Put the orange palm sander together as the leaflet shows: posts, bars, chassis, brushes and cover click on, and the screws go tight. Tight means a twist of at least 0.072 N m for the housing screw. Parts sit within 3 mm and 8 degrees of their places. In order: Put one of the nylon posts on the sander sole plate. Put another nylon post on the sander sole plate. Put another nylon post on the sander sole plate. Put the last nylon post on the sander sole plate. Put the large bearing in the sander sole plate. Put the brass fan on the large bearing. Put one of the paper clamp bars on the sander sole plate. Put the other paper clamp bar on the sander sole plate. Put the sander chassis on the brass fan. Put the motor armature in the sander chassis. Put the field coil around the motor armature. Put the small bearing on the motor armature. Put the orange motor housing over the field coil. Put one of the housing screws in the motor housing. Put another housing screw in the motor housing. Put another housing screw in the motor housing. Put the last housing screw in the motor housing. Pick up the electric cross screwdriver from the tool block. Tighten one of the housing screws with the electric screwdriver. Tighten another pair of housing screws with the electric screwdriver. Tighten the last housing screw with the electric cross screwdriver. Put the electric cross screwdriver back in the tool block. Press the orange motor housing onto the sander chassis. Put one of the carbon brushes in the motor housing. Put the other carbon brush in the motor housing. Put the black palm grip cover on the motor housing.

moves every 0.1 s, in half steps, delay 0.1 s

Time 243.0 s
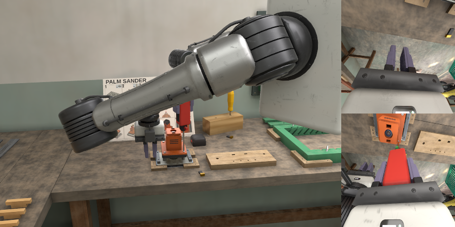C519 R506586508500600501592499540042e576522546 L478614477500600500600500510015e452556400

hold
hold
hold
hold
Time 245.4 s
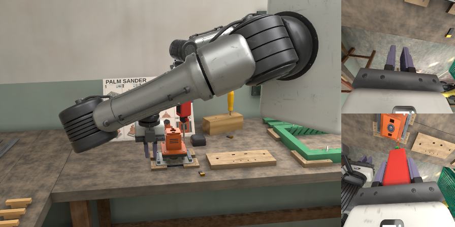C519 R507574508500600502586500550042e578514547 L478614476500600500600500510015e452556400

R513438523500502500500e523464510
R529450554
R543464588500502500500
R554478608499504498500
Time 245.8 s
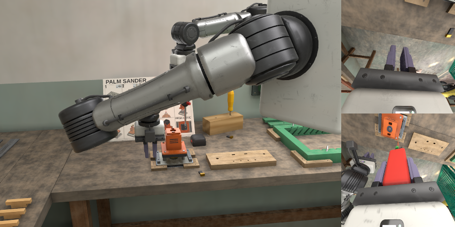C519 R512561519499600501587500549042e587508551 L478614476500600500600500510015e452556400

R556488614500504500500
R557496611500504500500e580500522
R558500613502504499500e576502518
R556506614502504499500e570502513
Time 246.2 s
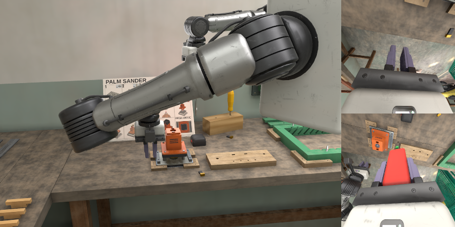C519 R523560541500600501588500547042e605509556 L478614476500600500600500510015e452556400

R556512614500504500500
R557514611500504500500
R557518611500504500500
R556526610500504500500
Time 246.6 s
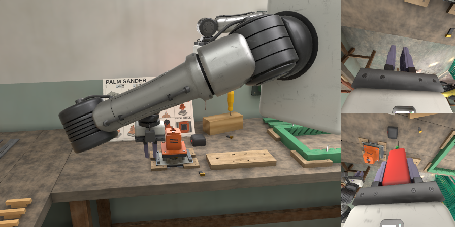C519 R535563565500600501590500544042e618512558 L478614476500600500600500510015e452556400

R554536608e530514502
R548548597502504499500
R541558582
R525556549
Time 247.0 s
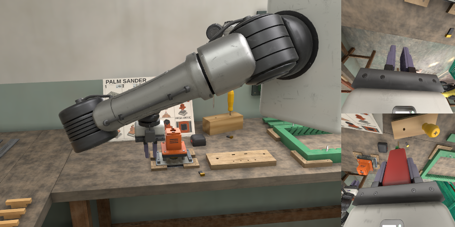C519 R546572587500600500591500542042e622517559 L478614477500600500600500510015e452556400

R508542519
R498524504
R497512500
hold
